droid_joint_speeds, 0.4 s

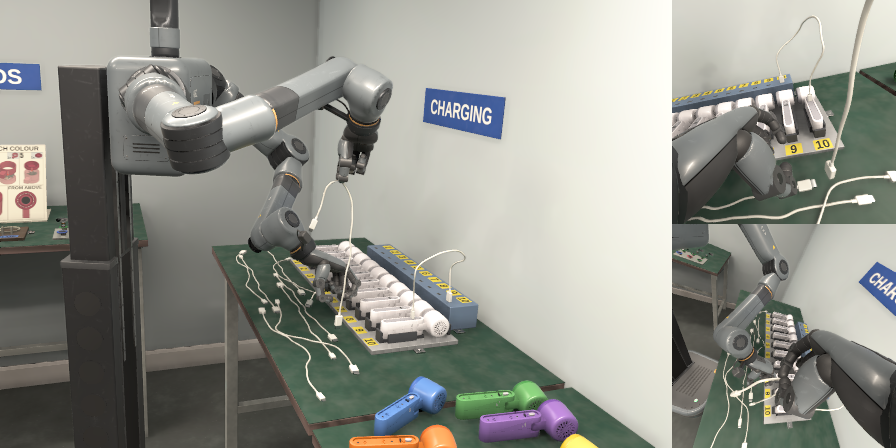R joints 42 72 -26 121 113 -82 -26, 455 -166 383, -18 -4 -98, 10 99 -6, 0, tips 18 38 108, 24 50 109, 6 45 63, -14 43 56. L joints 51 23 -100 99 5 -82 153, 462 -77 84, 22 -35 -91, -84 -55 1, 15, tips 17 -24 107, 26 -68 109, 6 -44 75, -13 -40 66. Torso joints 795. Base. Camera 439 -1430 627, 1 97 -25, 100 1 5

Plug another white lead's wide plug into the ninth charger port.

[0.00, 0.00, 0.00, 0.00, 0.00, 0.00, -0.01, 1.00, 0.000, 0.000, 0.000, 0.000, 0.000, 0.000, 0.000, 0.000, 0.000, 0.000, 0.000, 0.000, -0.01, -0.04, 0.00, -0.03, 0.00, -0.01, 0.00, 0.84, 0.000, 0.000, 0.000, 0.000, 0.000, 0.000, 0.000, 0.000, 0.000, 0.000, 0.000, 0.000, 0.000, 0.000, 0.000, 0.000]
